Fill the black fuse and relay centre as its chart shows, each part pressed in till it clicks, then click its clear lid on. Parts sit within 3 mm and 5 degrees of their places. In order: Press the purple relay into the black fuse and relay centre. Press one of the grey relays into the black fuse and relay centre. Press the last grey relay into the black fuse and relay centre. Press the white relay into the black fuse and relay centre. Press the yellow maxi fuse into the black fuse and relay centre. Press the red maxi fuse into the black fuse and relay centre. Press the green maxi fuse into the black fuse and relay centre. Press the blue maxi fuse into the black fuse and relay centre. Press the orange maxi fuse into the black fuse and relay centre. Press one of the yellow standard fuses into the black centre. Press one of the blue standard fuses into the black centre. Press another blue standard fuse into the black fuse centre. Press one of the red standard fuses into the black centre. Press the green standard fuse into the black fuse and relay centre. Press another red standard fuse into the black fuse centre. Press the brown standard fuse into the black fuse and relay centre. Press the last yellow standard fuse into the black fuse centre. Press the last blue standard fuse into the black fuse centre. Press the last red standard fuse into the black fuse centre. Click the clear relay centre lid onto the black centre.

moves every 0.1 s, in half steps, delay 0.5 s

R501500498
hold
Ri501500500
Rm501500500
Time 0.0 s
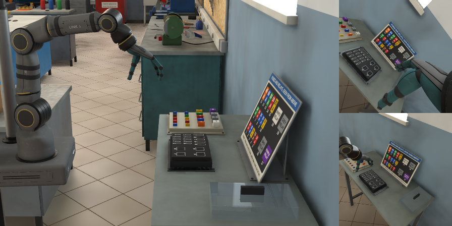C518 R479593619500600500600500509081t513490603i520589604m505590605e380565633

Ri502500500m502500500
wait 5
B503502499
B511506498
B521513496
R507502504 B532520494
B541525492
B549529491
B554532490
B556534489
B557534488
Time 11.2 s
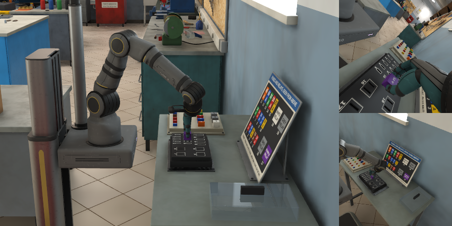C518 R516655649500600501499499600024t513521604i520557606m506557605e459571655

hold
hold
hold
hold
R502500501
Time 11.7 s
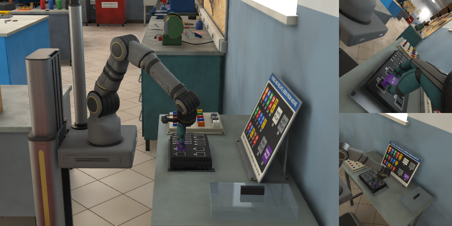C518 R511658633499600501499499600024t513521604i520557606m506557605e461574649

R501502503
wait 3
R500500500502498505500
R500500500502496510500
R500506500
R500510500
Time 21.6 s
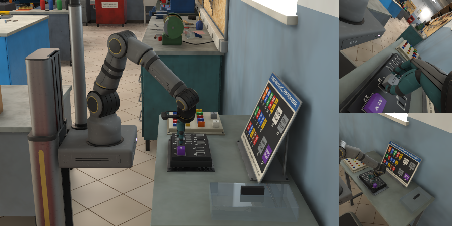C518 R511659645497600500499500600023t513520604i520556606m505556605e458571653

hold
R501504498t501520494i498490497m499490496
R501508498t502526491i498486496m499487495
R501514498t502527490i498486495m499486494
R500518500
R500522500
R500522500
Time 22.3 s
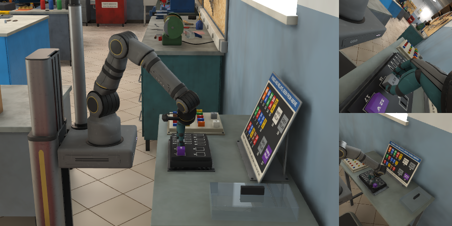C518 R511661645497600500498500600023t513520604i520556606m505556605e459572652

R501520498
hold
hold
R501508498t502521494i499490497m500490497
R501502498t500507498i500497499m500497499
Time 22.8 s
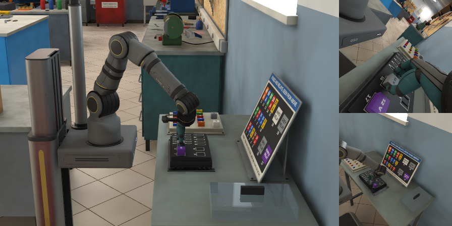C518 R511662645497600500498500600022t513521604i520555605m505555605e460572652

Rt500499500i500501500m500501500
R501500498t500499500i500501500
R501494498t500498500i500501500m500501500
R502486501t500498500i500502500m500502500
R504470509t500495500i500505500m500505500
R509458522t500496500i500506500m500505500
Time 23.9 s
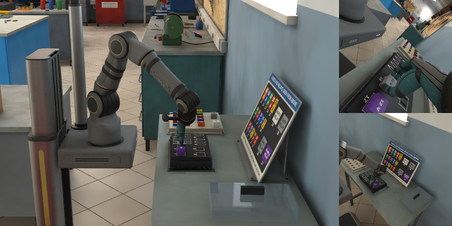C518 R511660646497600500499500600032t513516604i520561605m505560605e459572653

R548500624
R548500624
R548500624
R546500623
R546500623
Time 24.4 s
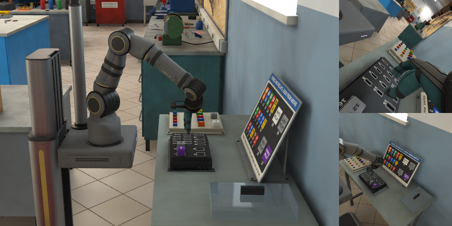C518 R519655666498600499499501600038t512514604i520564605m506565605e458570659

R547500622
R548500624502502496500e545524536
R548500624
R548500624
R547500622
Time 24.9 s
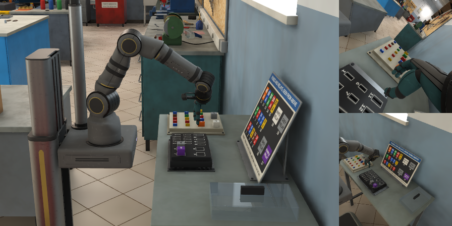C518 R529655694497600499498501600039t512514604i520565605m506565605e464572663

R547500622
R547504622
R547514617
R539536597
R529554572
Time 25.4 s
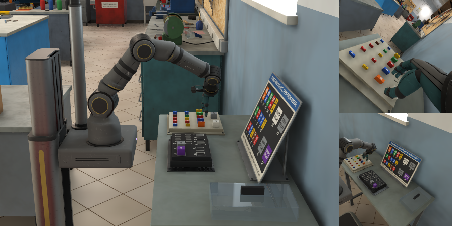C518 R540655724498600500499500600039t512514604i520565605m506565605e477579672

R518560540
R510552516502500496500
R504532500
hold
hold
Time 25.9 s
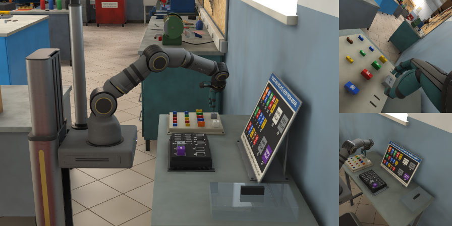C518 R549659746498600500499500600039t512514604i520565605m506565605e486590683

R499500497
hold
hold
hold
hold
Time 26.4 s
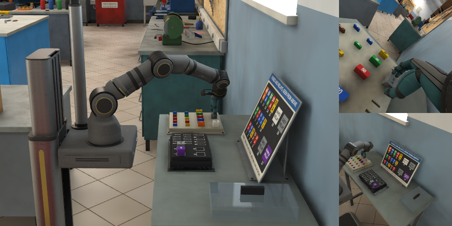C518 R551667750499600500499500600039t512514604i520565605m506565605e490596686

hold
R500498496
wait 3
R501500498t500503500i500498500m500497500
R500502500t500505500i500496500m500495500
Ri500496500
Rt500504500i500496500m500495500
R499500497t500504500i500496500m500495500
R499496497i500496500m500495500
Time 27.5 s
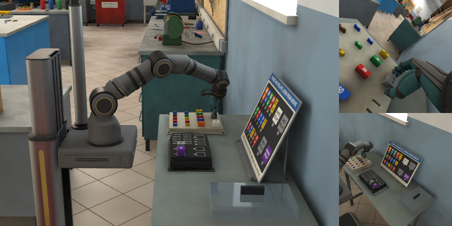C518 R550667749500600500499500600039t512514604i520565605m506565605e490596686

R499482497t500504500i500496500m500495500
R500464496t501500500i500501500m500499500
R497446479t501505499i500499500m499498499
R494436454t501510498i499497499m499496498
R486444421t500513497i499494499m499495498
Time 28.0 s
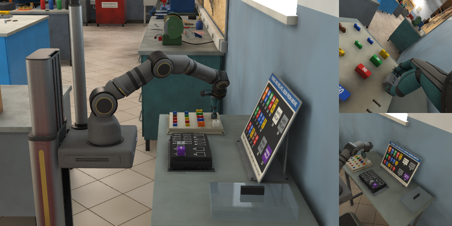C518 R550668750500600500499500600027t513520604i520559605m506558605e490596686

R481462394m500495498
R478480377t500512497i499493499m500493498
R477492372
R477498370
R476500369i500494498
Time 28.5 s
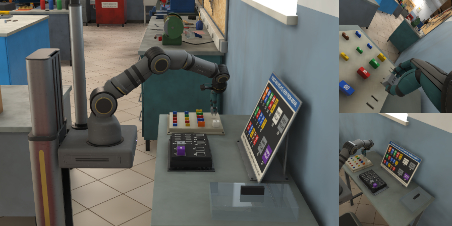C518 R550658745500600500499500600024t513521604i520558605m505557605e487592684

R477500370
R477500370e467476468
R477498372e470482471
R477498372
R477498370
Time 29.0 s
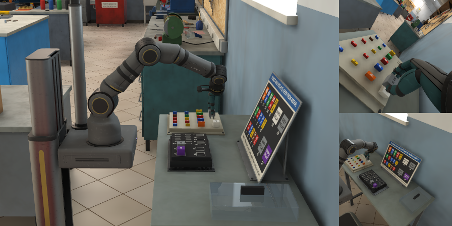C518 R545655719500600501499499600024t513521604i520557606m505557605e479581671

R477500370
R477500370
R477500372
R477500370
R478500373
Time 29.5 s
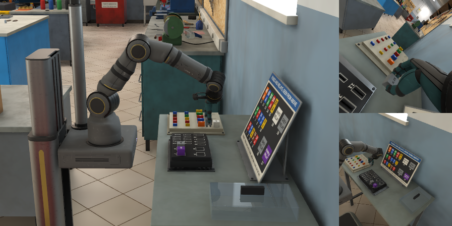C518 R539655691500600501499499600024t513521604i520557605m505557605e472576663

R478500373
R477500375
R478504382
R482508397
R487516427
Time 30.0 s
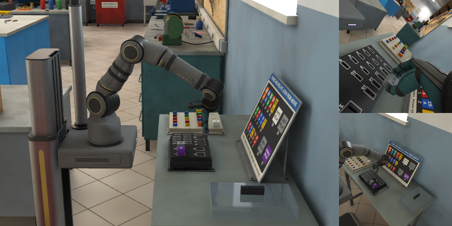C518 R534655662500600501499499600024t512521604i520557605m505557605e469576655

R494520454
R497516479
hold
R498502499498502499500
hold
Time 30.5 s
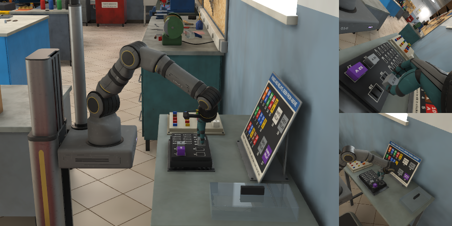C518 R529656637500600501499499600024t512521604i520557605m505557605e469580646

R500500500
hold
R503502499499498502500
R502504501499496502500
R502508501
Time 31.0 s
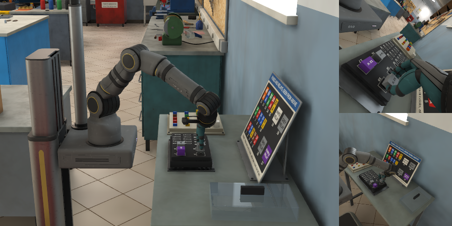C518 R529658633500600500500500600024t512521604i520557605m505557605e470582643

R500512500
R500512500
R500510500
hold
hold
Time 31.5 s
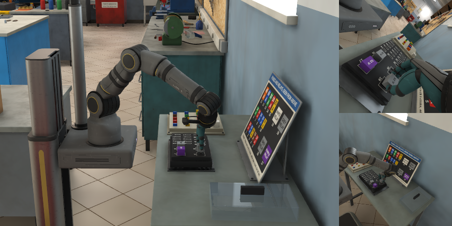C518 R529659632499600500499500600024t512521604i520557605m505557605e471582644

hold
R501504498t501519494i498491498m500491496
R501506498t502526491i498488497m500487495
R501512498
R501518498t502526490i499487496
R501522498
R501524498
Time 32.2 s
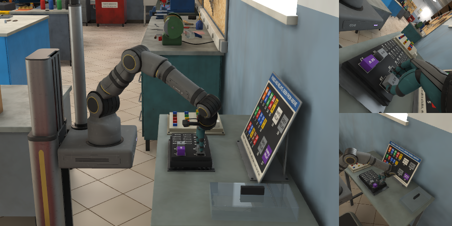C518 R529661633499600500498500600023t512521604i520557605m505557605e471583643

hold
hold
hold
R500508500t502520494i498490498m499490497
R500502500t500507498i499497499m500496499
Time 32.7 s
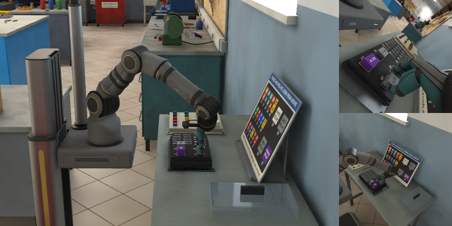C518 R529662633500600500498500600022t512522604i520557605m506557605e472583643

R501500498t500499500i500501500m500501500
R501500498t500499500m500501500
R501494498t500499500i500502500m500502500
R500486500t500498500i500502500m500502500
R502470510t500495500i500505500m500505500
R505458525
R514460561t500497500i500502500m499503500
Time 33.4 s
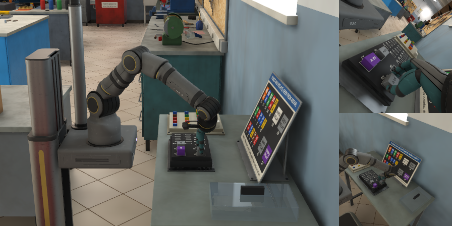C518 R529663633499600500498500600024t512521604i520558605m506557605e472583643

R522474594t500497500i500502500m499502500
R529488617m499502500
R531494627
R531498631
R532498632
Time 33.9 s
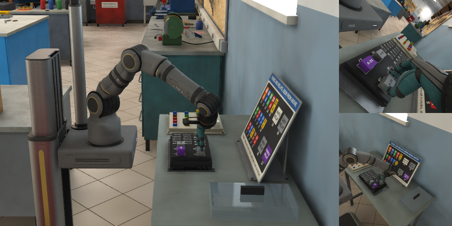C518 R529659634499600500498500600034t512516604i520563605m506563605e471582644

R532500632
R532500632
R531500631
R531500631501502498500
R531498631
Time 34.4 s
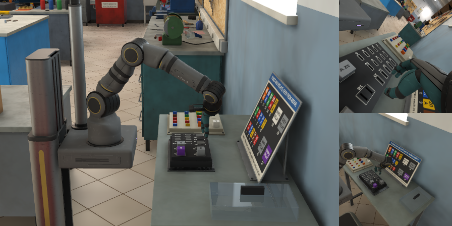C518 R535655658499600499498501600039t512514604i520564605m505565605e470578653

R531500631
R531502630
R531512625
R525532606
R520552581
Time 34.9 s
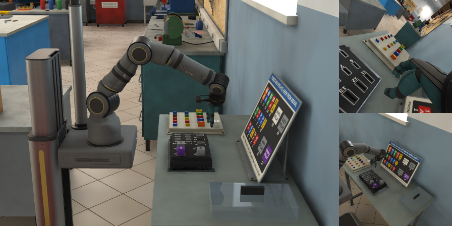C518 R542655687499600499498501600039t512514604i520565605m505565605e474578661

R511560546
R504552518
R501532503
hold
hold
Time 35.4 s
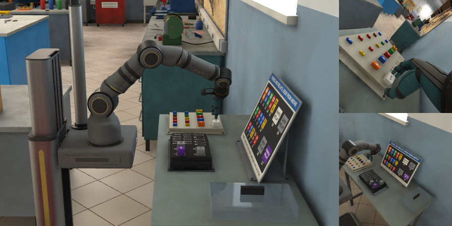C518 R549657716499600499499501600039t512514604i520565605m505565605e482584670

hold
R501502498t500503500i500497500m500497500
Rt500505500i500495500m500495500
R501502498m500495500
Rt500504500i500495500m500495500
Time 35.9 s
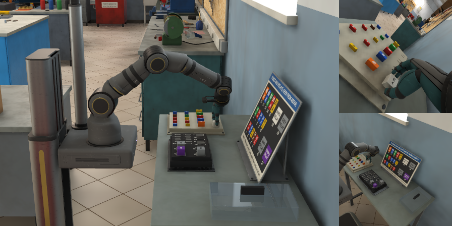C518 R550667722499600499499500600039t512514604i520565605m505565605e486589672

Rt500503500i500495500m500495500
R499498497t500503500i500495500m500495500
R499482497t500503500i499500500m500495500
R499464493t501502500i499499500m500499500
R494446472t501507498i499497499m500497498
R486440444t501512497i499494498m500495497
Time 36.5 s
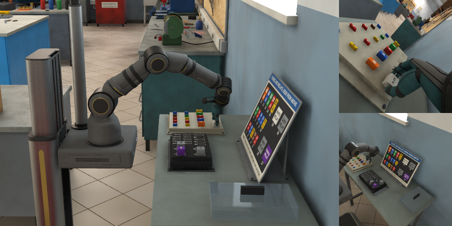C518 R551667722500600500499500600029t512518604i520560605m505560605e487589672

R475452411
R468472386i500493499m500494499e455458464
R463488372m500494499e456464462
R463496368e460472464
R463498368
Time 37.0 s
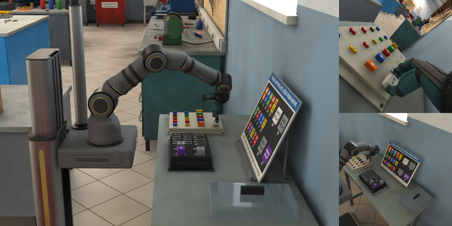C518 R550663720500600500499500600025t513519604i520558605m505557606e485587671

R463500368500500500500
R463500368
R463500368
R463500368
R463500368
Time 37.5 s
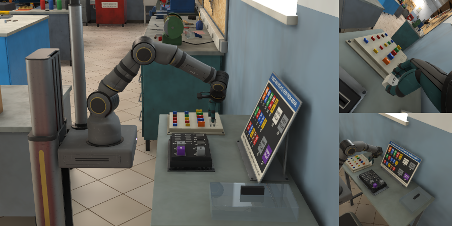C518 R544656697500600500499500600024t513520604i521556606m506556606e475578663

R465502378
R469504391
R478510420
R487514446
R493512474
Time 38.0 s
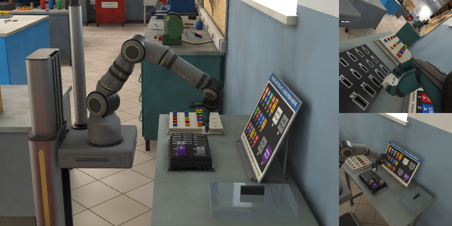C518 R535656668501600500499500600024t513520604i521556606m506556606e469576656

hold
hold
hold
hold
hold
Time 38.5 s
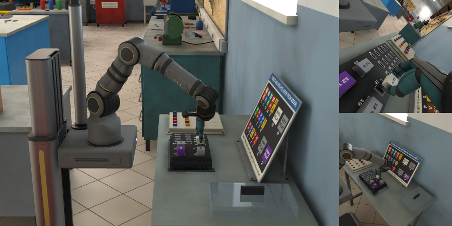C518 R529658647500600500499500600024t513520604i521556606m506556606e468577649

R502500501
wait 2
R502502501500502504500
R502504501499502506500
R502508501
R502510501501500503500
R502510501
R502510501
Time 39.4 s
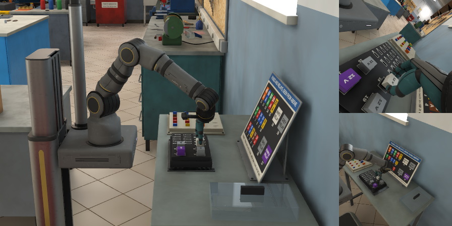C518 R529658645500600500499500600024t513520604i521556606m506556606e468578649

hold
hold
hold
R500504500t501514497i499493498m499493497
R500508500t502523493i498489496m499489495
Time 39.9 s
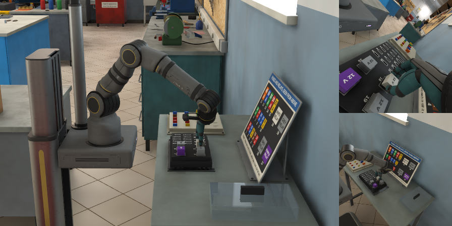C518 R529660646497600500500500600024t513520604i521556606m506556606e470579648

R500514500t503526492i498488496m499488495
R500520500t503527491i498487496m499487495
R500522500m499488495
R500524500
hold
hold
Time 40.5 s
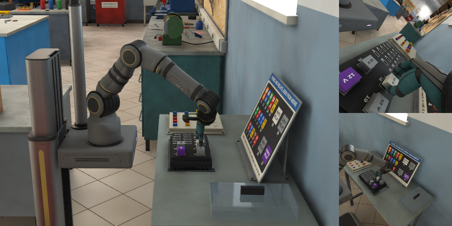C518 R529661646497600500500500600023t512520604i520555605m505556605e470579648

hold
R500508500t501514496i499493498m500494498
R500504500t500501500i500499500m500499500
R500502500t500499500i500501500m500501500
R501500498t500499500i500502500m500502500
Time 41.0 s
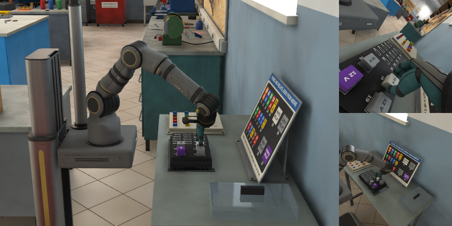C518 R529663646498600500500500600022t512521604i520555605m505555605e470580648

R501494498t500499500i500502500m500502500
R502486501t500498500i500503500m500503500
R501470512t500496500i500506500m500505500
R502458528t501497500
R502460564t501499500
R505474598t501502500i499497500m500497500
R505488625t500501500i499495500
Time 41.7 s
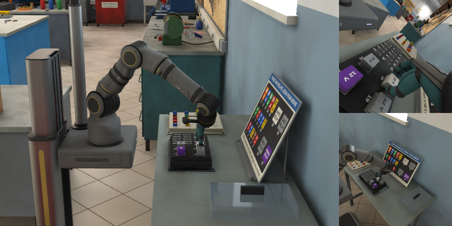C518 R529663645497600500500500600027t512518604i521558605m505558605e470580648

R506494635m500496500
R506498637501500498500i500495500m500496500
R506500637t500507499i500498499m500498499
R505500639t500502500i500499500m500499500
R505498639t500505500i500499500m500499500
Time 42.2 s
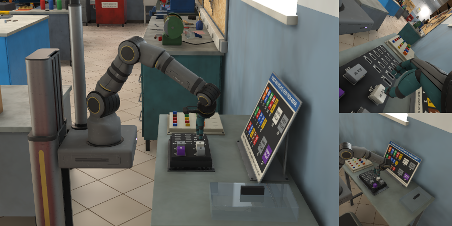C518 R529656655497600500500500600035t513515604i520563605m505562605e467576652

R506498637t500503501m500499501
R506498637501500498500t500501500i500501500m500500501
R506500637t501511498i499495499m500495499
R505500639t500502500i500499500m500499500
R506500637t500508498i500497499m500496498
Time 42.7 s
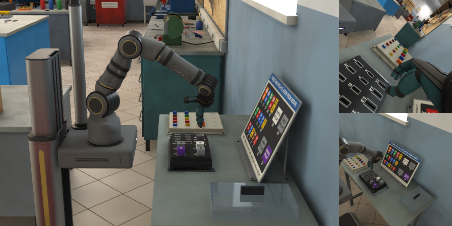C518 R531655685498600500500500600025t513519604i520556605m505557604e466573661

R506498637t499497501i501502501m500502501
R506498637501500498500
R506500637
R506504637m500501500
R506512631
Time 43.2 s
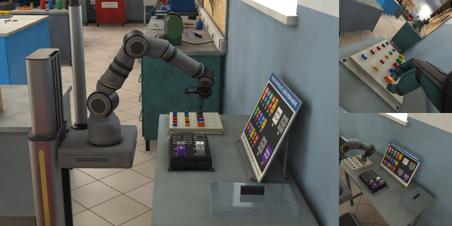C518 R532655716498600500500500600015t513526604i519554605m505554605e469574669

R506532610501500498500
R505554585
R503560548502500496500
R504554520
R502534501
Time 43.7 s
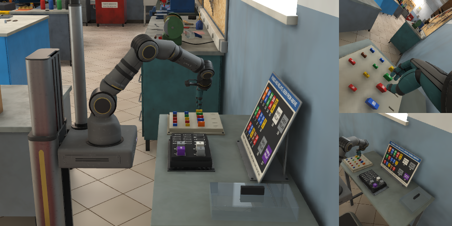C518 R533655746498600499500501600020t512524605i520556606m505556606e477580680

hold
hold
hold
hold
hold
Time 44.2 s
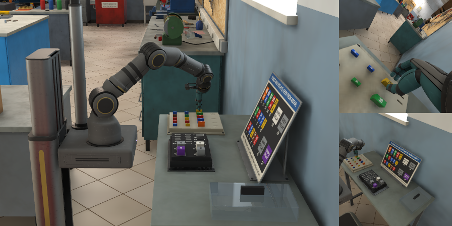C518 R534665764500600500500500600020t512523605i520556606m505556605e483589689

hold
R500498496
hold
hold
R501498498
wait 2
R501500498t500506500i500494500m500495500
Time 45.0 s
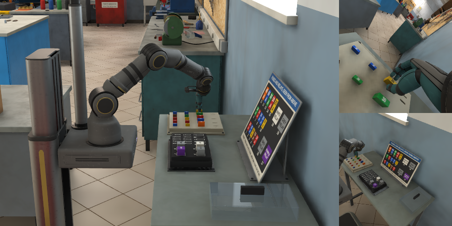C518 R534667764500600500500500600020t512523605i520556606m505556605e484590689

R501502498
Ri500494500m500495500
Rt500505500i500493500m500495500
Rt500505500i500494500m500495500
R499496497t500503500i500493500m500495500
R499484497t501504498i499497498m500499499
R500466496t501509497i498495498m500498498
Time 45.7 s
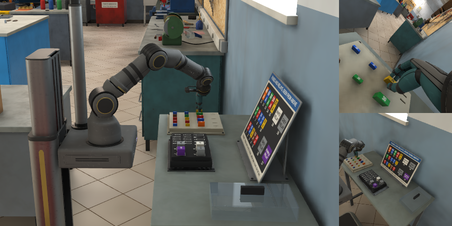C518 R534668763500600500500500600011t512528605i520551606m505552605e484590689

R500448478t502514495i498494497m500496497
R500438455t501514495i498493497
R497448420i498492497m499494497
R497464394e465454449
R497484376t502513496m499494498
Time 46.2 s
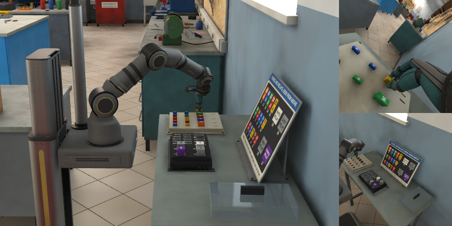C518 R534666763500600500500500600006t513529605i521547606m505548605e484589689

R497492371
R496498369
R496500369
R496500369
R498500369
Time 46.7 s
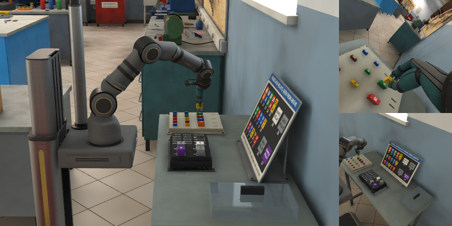C518 R534656749500600500500500600004t512531604i520547606m505548605e478582682

R498500369
R498500369
R498500369
R495500370
R498500369
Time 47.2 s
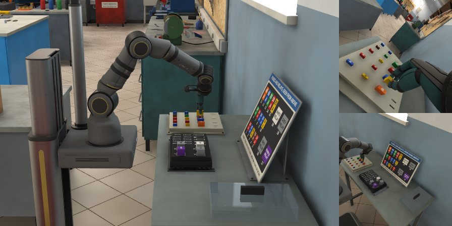C518 R533656721500600500500500600004t512531605i520547606m505548605e471575671

R497500371
R497500371
R496500373
R496502382
R498506396
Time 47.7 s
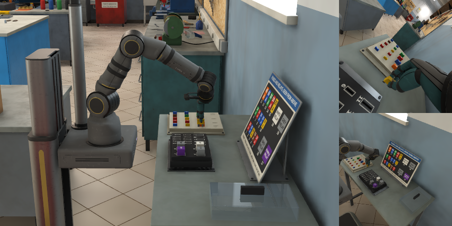C518 R532656690500600500500500600004t512531605i520547606m505548605e466573662

R499512426
R499518453
R498514477
hold
hold
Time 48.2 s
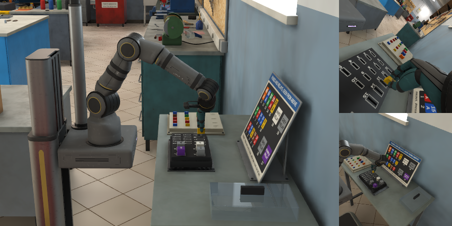C518 R531656665500600500500500600004t512531605i520547606m505548605e466574656

hold
hold
R503500499
R503500499502504501500
R504500497504510500500
